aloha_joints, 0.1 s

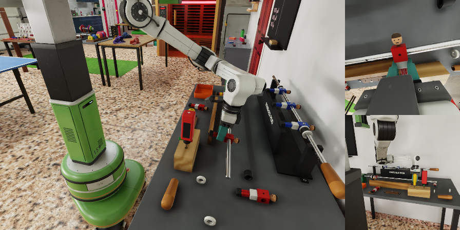R joints -39 57 93 93 -65 -95 -55, 721 -121 905, -16 0 -99, 0 -100 0, 26. Torso joints 544. Base. Camera 693 -782 1366, -23 83 -50, 96 26 0
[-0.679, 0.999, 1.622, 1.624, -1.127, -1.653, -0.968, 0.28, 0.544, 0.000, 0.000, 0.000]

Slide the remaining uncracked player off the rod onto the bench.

[-0.522, 0.980, 1.559, 1.546, -1.132, -1.660, -1.027, 0.21, 0.544, 0.000, 0.000, 0.000]
